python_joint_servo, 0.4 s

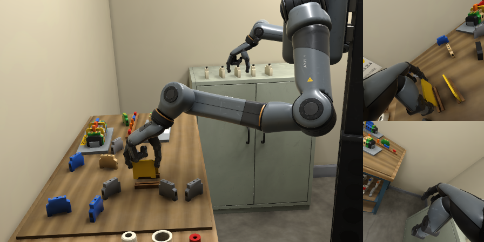R joints -28 48 21 124 51 -63 5, 419 -481 171, 0 -1 -100, 100 0 0, 47, tips 16 3 123, 27 89 125, 6 44 75, -13 40 67. L joints -17 35 -1 115 7 -66 45, 457 438 85, 0 2 -100, -86 -50 -1, 38, tips 15 -9 123, 27 -83 125, 6 -44 65, -13 -41 58. Torso joints 806. Base. Camera -36 1286 546, 38 -87 -33, -92 -38 -5
right.servo_j([-0.495, 0.834, 0.365, 2.163, 0.882, -1.095, 0.086])
right.gripper.move(0.047)
right.move_thumb(0.016, 0.003, 0.123)
right.move_index(0.027, 0.089, 0.125)
right.move_middle(0.006, 0.044, 0.075)
right.move_ring(-0.013, 0.040, 0.067)
left.servo_j([-0.299, 0.604, -0.026, 2.007, 0.123, -1.154, 0.783])
left.gripper.move(0.038)
left.move_thumb(0.015, -0.009, 0.123)
left.move_index(0.027, -0.083, 0.125)
left.move_middle(0.006, -0.044, 0.065)
left.move_ring(-0.013, -0.041, 0.058)
torso.move(0.806)
base.move(0.000, 0.000, 0.000)

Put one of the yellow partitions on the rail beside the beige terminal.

right.servo_j([-0.494, 0.834, 0.365, 2.162, 0.882, -1.095, 0.086])
left.servo_j([-0.150, 0.595, -0.140, 2.118, 0.067, -1.402, 0.872])
left.gripper.move(0.024)
left.move_thumb(0.017, -0.022, 0.123)
left.move_index(0.026, -0.070, 0.124)
left.move_middle(0.006, -0.045, 0.064)
left.move_ring(-0.013, -0.042, 0.057)
